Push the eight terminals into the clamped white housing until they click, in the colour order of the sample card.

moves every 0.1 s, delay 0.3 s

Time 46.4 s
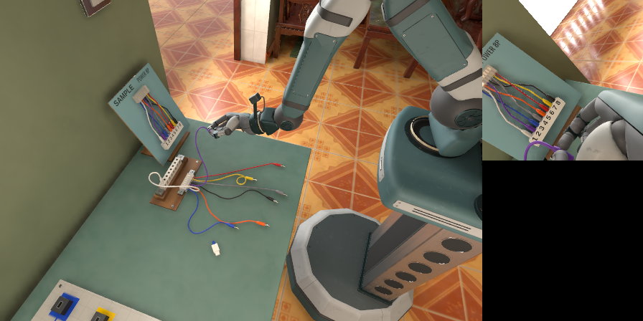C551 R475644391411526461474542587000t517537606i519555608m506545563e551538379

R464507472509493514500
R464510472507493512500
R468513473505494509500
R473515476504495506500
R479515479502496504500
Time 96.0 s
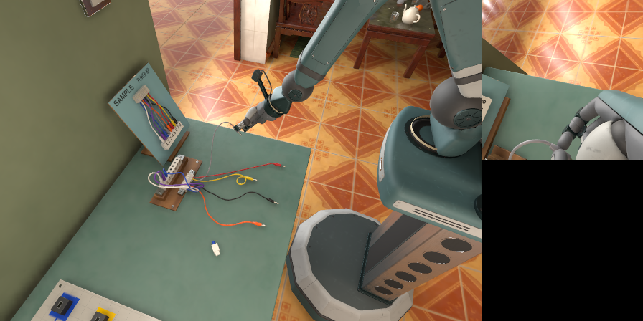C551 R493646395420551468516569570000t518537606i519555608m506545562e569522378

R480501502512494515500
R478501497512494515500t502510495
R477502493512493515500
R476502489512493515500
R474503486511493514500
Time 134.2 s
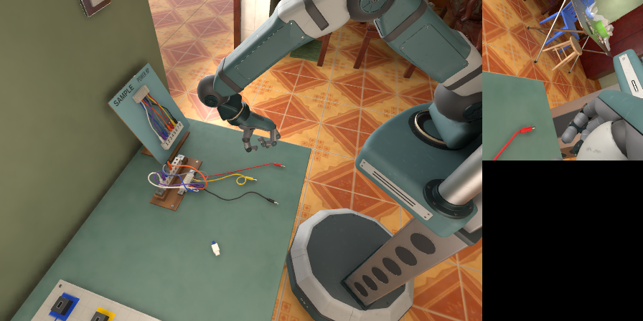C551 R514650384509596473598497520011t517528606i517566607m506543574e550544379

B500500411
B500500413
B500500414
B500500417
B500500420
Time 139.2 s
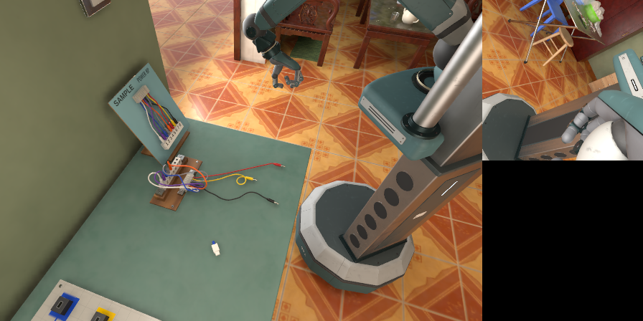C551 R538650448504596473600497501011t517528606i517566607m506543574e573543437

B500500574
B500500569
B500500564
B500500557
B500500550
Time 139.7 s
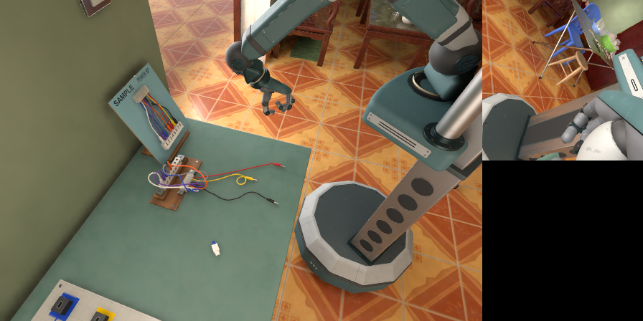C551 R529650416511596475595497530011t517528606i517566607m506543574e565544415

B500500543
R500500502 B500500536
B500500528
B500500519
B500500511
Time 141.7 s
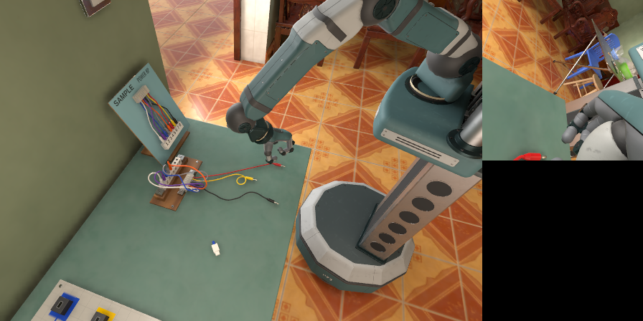C551 R529666384518596479584496554011t517528606i517566607m506543574e559553392

hold
R500501499
R500506500
R500513501
R500516502
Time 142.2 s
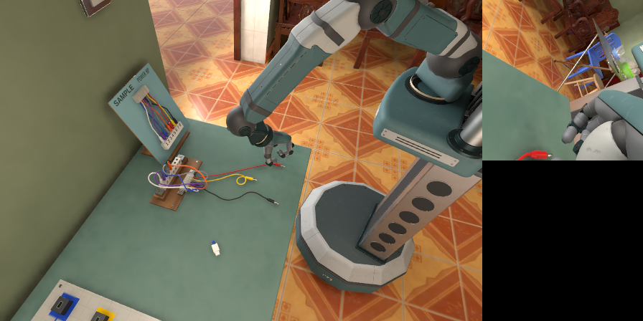C551 R529668384518596479584496554011t517528606i517566607m506543574e558554391

R500515502
R500511501
R500508500
R500505500
hold
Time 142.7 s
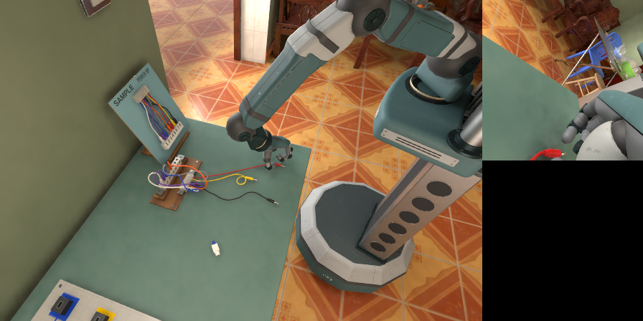C551 R529673385518596479584496554011t517528606i517566607m506543574e556559391

hold
Rt501504500i501495500
hold
hold
Ri500496501
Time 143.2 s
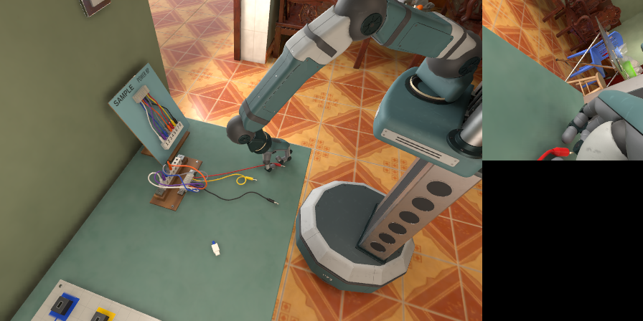C551 R529676385518596479584497554011t517529606i517566607m506543574e556560391

Rt500502501i500496501
Rt500498501i500496501
Rt500497500
Rt500501499i500499499
Rt501505498i501497498m500500498
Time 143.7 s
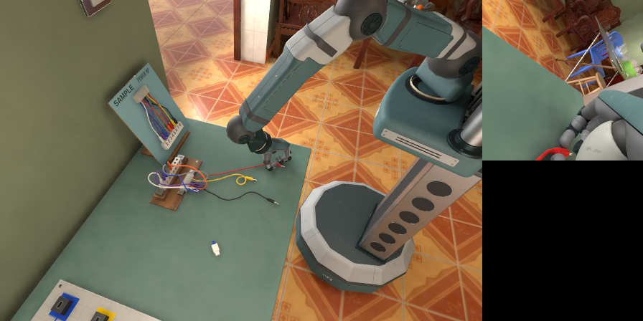C551 R529676385518596479584497554003t518533606i518559608m506543574e556560391

Rt501507498i501496498m500500497
R500500500m500500497
Ri500496499m500500497
Ri500495498m500500497
Rt500505499i501495498m500500497
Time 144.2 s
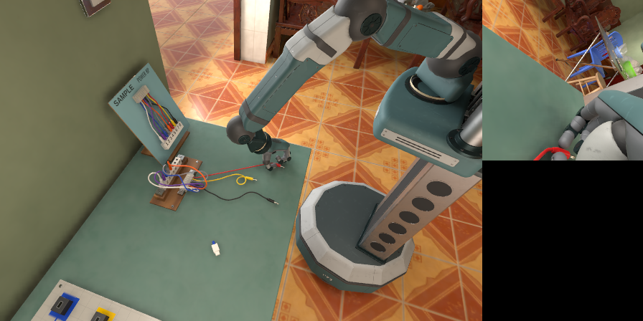C551 R529676385518596479584497554001t518534605i519556607m506543572e556560391

R500501501m500500497
Rm500500497
Rm500500497
hold
Rm500501498
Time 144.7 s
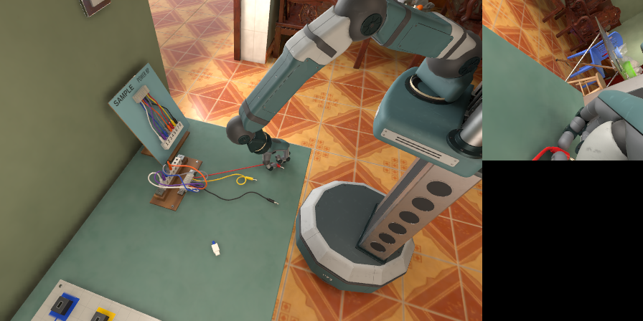C551 R529676384518596479584497554000t518535606i519555607m506543567e556560391

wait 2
R500499501t501507497i501493496m500501499
R499496500t501509496i501492495
R498493500t501510495i501491495
R497490500499500501500
R496487500499500502500
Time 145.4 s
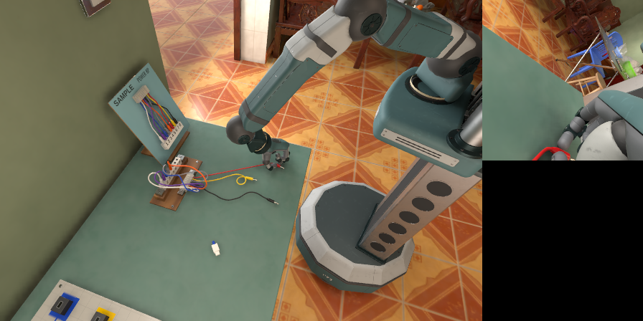C551 R529676384518596479584497554000t518535606i519555607m506545563e556560391

R495485500499499502500
R494484502498499503500t501506498i501494497
R492484505497499505500t501503499i501497498
R492485506496499507500
R492486506495499508500i501496498
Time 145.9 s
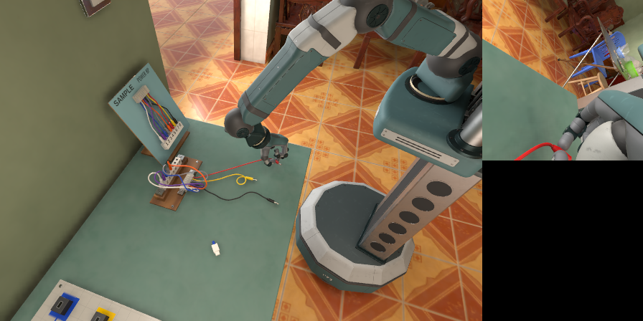C551 R526670384516596477583500555000t518537605i519554607m506545563e557556392

R492488506495498509500
R491489506495498509500
R491490505495497510500
R491491506495497511500
R491491507495497513500
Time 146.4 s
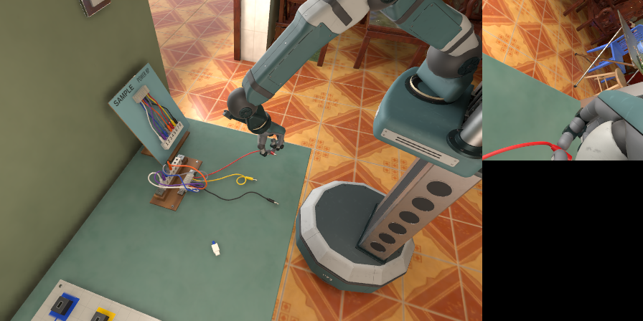C551 R522663387503595470581515556000t518536605i519554608m506545563e562547395

R491491507495496513500
R490491507495496514500
R490492507496495515500
R489492508496495516500
R489492508496494517500
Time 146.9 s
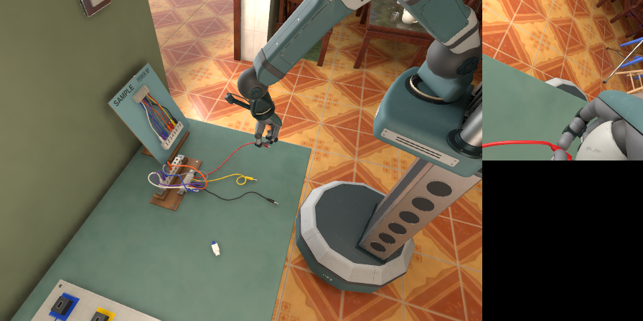C551 R517658390487592462573534559000t519536605i519554608m506545563e568538400

R488492509497494518500
R487492510498494519500
R487492510498494519500
R488493511499494519500i501496497
R488493511500494519500
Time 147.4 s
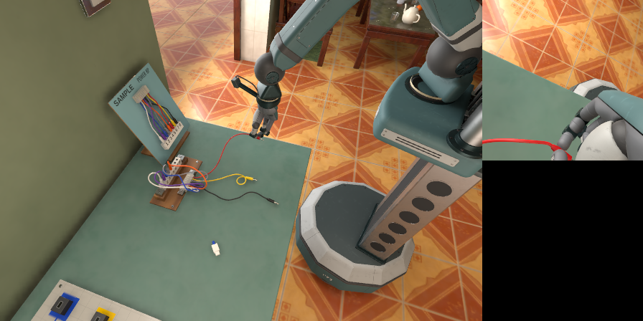C551 R509653394463581453551559562000t519536605i519554608m506545563e575529404

R488493511501494519500
R488493512502494519500
R489494512503494519500t499502499
R489495511503494519500
R488495511504495519500
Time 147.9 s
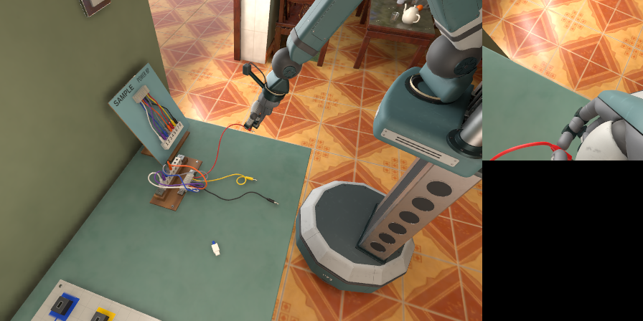C551 R503650399446567449525571566000t519536605i520554607m506545563e581525407

R487496511505495519500t500503499
R487497511506495519500
R486499510506495519500
R484499508506496519500t500505499i500495497
R482501505507496518500t500506498i500494496
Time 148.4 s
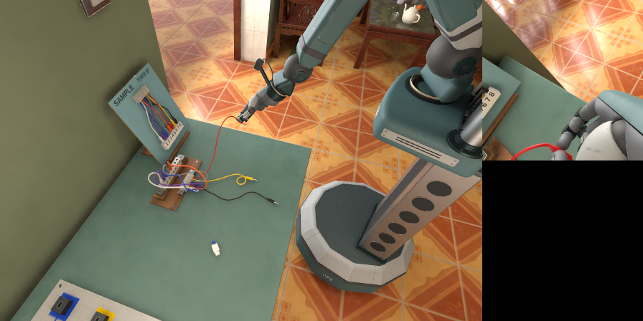C551 R496646404432550446493569572000t518536606i520554607m506545563e580525410

R481501501507495518500i501493495
R478501496508494518500t501507497i502492495
R476502491508494518500t501508496i502491494
R474502487507494518500
R472502484507494518500t500509496i501490494
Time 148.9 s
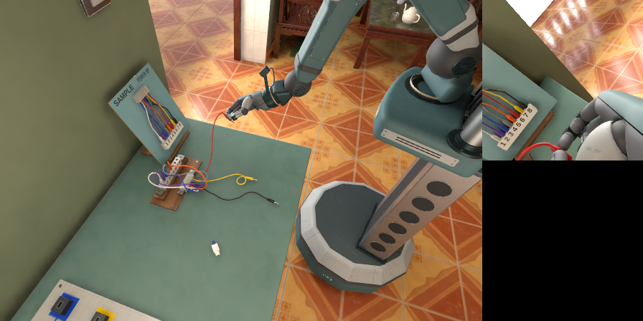C551 R486645407423531444464551578000t518536606i519554607m506545563e571533412

R470502481508494518500
R467503478508494517500
R463505473507494516500
R461506470506494515500
R463509469504495512500
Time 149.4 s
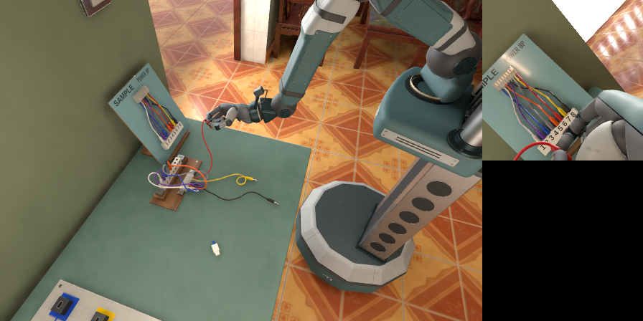C551 R471646399422516439443524579000t518536606i519554608m506545563e559548409

R468512471503496509500
R473514475502496506500
R477515478501497504500
R482513481501497502500
R486511484501498501500
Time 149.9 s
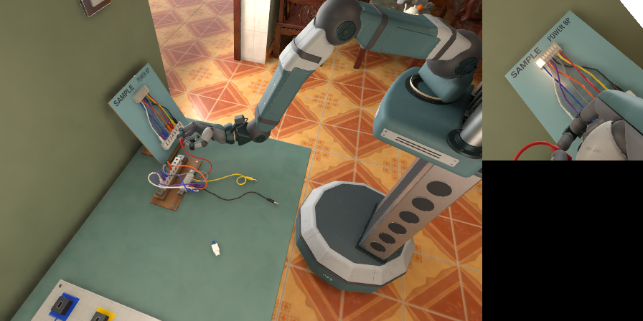C551 R453650384426505433433503574000t518536606i519554608m506545563e551569402

R489508489
R492507492500499500500t500506498i502493495
R495503495t500503499i501495497
hold
R500500500t500505498i500495498
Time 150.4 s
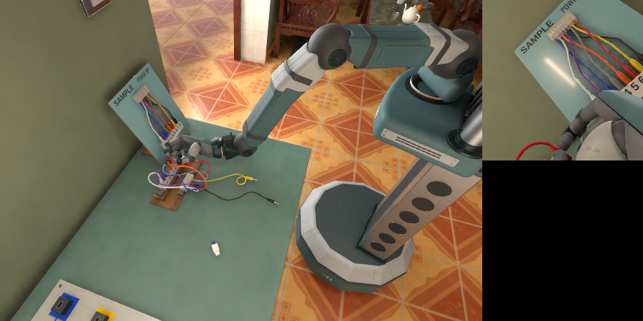C551 R445656376429504430430500571000t518536606i519554608m506545563e549582398

hold
R500500501499500500500
R501502502494500499500
R501504504490501498500
R501505503492500499500
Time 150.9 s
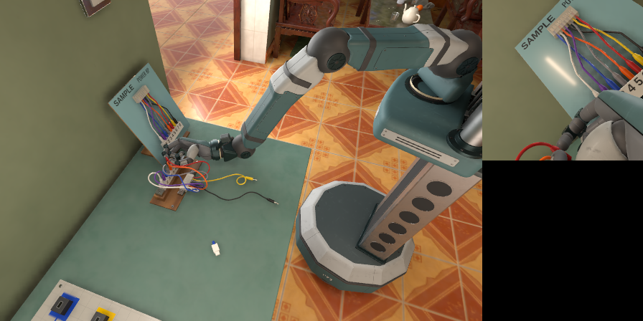C551 R444656375429504429429500571000t518536606i519554609m506545563e549583398

R501505501
R502503500
R503502501t500506497i501494496
R504502501t500507497i501493496
R503501501501500500500t500505498i501495497
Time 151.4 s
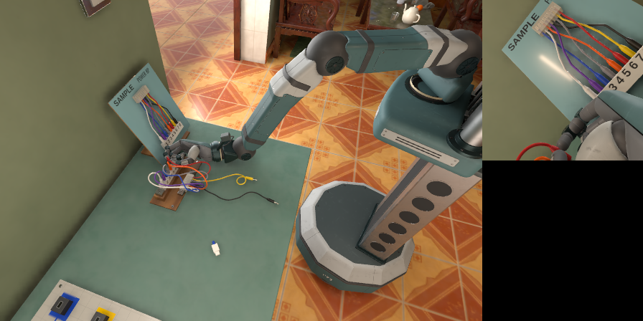C551 R444658376429497430430508571000t518537607i519554609m506545563e548585398

R502502501506500501500
R501503501510500501500
R501503501508500501500t500506497i500494496
Rt500507496i501493495
Rt500508496i501492495
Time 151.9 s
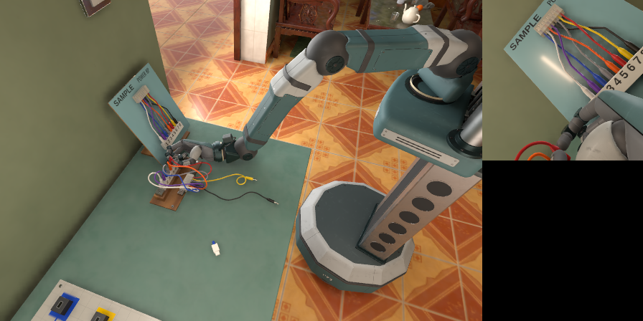C551 R446659376429500430430503571000t518537607i520554609m506545563e548585398

Rt500509495i502491494
R500501500501500499500t500511494i502490493
R501502500505500495500i502489493
R501503501510500491500
R501503501513499490500
